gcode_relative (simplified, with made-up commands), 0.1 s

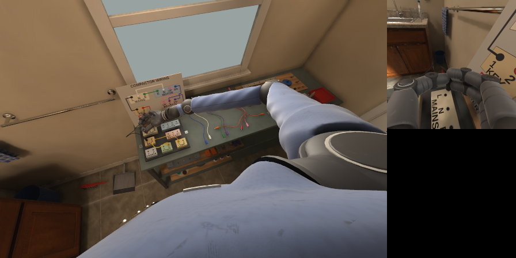R 718 134 957, 23 88 -42, 97 -26 0, 0, tips 0 -15 162, 15 0 158, -15 8 162. Base. Head -19 58. Camera 122 -29 1733, 49 -17 -85, -33 -94 0

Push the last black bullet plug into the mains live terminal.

G91 G1 X0.0 Y0.8 Z-1.2
M100 (thumb) 0.0 -1.1 0.0
